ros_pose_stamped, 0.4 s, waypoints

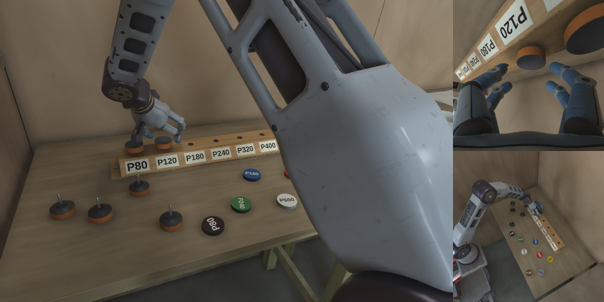R 964 71 91, 48 -42 -77, 62 78 -4, 69, tips 18 -42 147, 18 43 147, -18 39 147, -18 -39 147. Camera 223 207 465, 79 -35 -50, -38 -92 6
pose: {position: {x: 0.9641, y: 0.0707, z: 0.0911}, orientation: {x: 0.306, y: 0.890, z: -0.127, w: 0.313}}
gripper: {position: 0.0693}
thumb: {thumb_x: 0.0182, thumb_y: -0.0422, thumb_z: 0.1470}
index: {index_x: 0.0184, index_y: 0.0430, index_z: 0.1472}
middle: {middle_x: -0.0184, middle_y: 0.0394, middle_z: 0.1467}
ring: {ring_x: -0.0184, ring_y: -0.0389, ring_z: 0.1467}

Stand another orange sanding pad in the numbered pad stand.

pose: {position: {x: 0.8883, y: 0.0765, z: 0.1129}, orientation: {x: -0.003, y: 0.922, z: -0.296, w: 0.248}}
gripper: {position: 0.0826}
thumb: {thumb_x: 0.0182, thumb_y: -0.0489, thumb_z: 0.1465}
index: {index_x: 0.0184, index_y: 0.0499, index_z: 0.1467}
middle: {middle_x: -0.0184, middle_y: 0.0487, middle_z: 0.1467}
ring: {ring_x: -0.0184, ring_y: -0.0479, ring_z: 0.1464}
